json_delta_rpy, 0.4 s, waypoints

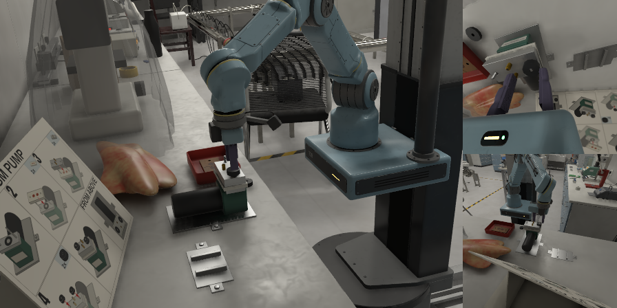R 537 368 138, -1 0 -100, 7 100 0, 40. Camera 754 1292 570, -21 -89 -40, -96 26 -8

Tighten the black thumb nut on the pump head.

{"arm": {"position": {"x": -11.7, "y": -4.9, "z": -0.2}, "rotation": {"roll": 0.0, "pitch": -0.5, "yaw": 53.3}}}
